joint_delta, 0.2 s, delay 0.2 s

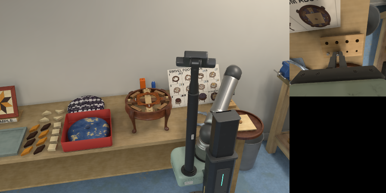R joints 48 42 21 88 -17 54 -20, 524 -319 51, 0 0 -100, -2 -100 0, 8. Torso joints 408. Base. Camera -1094 515 1224, 84 -11 -53, -16 -99 -5

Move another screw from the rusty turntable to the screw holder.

R498505498502498492502492
